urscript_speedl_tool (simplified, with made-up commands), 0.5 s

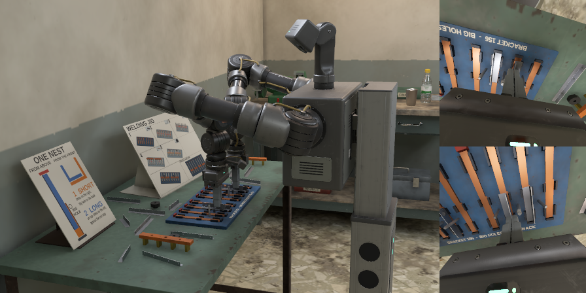R 40 602 1814, -1 100 0, 33 0 94, 0. L -26 602 1628, 0 100 1, -33 1 -94, 0. Base. Camera 655, -1 24 97, 100 3 0

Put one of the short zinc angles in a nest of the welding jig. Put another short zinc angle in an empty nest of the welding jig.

right: speedl(in_tool([-0.002, 0.000, 0.032, 0.00, 0.00, 0.00]), a=5)
right: rq_move(255)
left: speedl(in_tool([0.002, 0.000, 0.033, 0.00, 0.00, 0.02]), a=5)
left: rq_move(255)
set_base([0.000, 0.000, 0.000])
